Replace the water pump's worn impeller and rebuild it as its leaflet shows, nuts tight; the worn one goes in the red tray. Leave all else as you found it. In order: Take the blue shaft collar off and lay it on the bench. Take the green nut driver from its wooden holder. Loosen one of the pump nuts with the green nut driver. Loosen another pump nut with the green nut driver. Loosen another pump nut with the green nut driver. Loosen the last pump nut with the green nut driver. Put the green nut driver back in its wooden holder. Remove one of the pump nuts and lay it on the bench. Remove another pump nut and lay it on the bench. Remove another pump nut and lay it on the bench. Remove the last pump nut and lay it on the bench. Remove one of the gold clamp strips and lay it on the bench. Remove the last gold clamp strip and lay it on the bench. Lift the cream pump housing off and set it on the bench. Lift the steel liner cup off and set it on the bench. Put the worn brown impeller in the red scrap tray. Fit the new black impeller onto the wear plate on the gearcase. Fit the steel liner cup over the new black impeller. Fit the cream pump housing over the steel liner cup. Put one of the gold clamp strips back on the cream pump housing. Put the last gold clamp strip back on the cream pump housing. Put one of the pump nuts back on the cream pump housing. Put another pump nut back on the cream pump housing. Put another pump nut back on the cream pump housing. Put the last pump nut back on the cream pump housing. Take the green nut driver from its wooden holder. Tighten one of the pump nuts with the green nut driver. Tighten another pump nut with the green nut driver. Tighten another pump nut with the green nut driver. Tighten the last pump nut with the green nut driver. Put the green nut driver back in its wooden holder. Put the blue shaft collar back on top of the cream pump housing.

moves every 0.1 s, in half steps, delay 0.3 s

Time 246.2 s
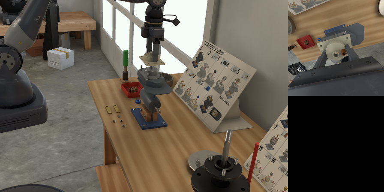C526 R511608559500600500531500405061e430527542

R498532500
R498528500
R498522498
R500514498
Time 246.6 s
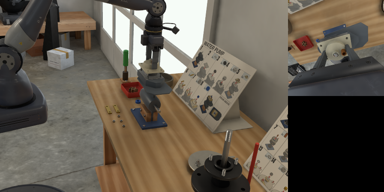C526 R511616559500600500531500405061e432528543

R498508498
R498506500
hold
hold
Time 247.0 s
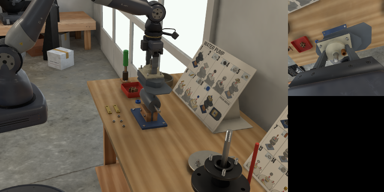C526 R511621559500600500531500405061e434529543

R500500498498500500515
R500498498
hold
hold
hold
